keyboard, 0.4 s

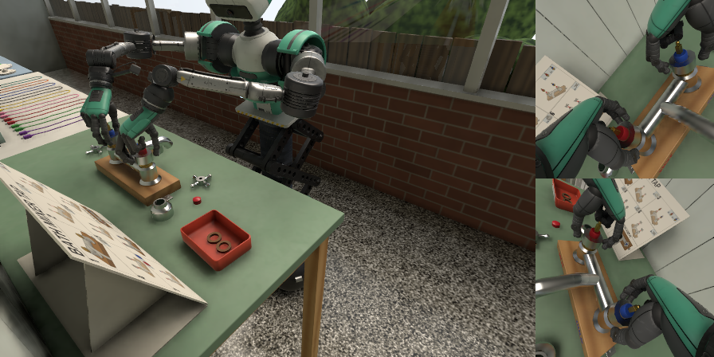R -482 417 859, -1 100 2, -5 2 -100, 50, tips 15 14 125, 24 79 126, 7 79 126, -10 40 63, -22 40 56. L -350 418 741, 1 100 1, 89 -1 46, 50, tips 15 -14 125, 24 -79 126, 6 -79 126, -10 -40 63, -22 -40 55. Base. Camera 1380, -2 56 83, 100 4 0

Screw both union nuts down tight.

R> a1 q44 l1 x1 little -1 0 2 L> d2 s1 q44 x1 ring 0 0 2 little 0 0 3
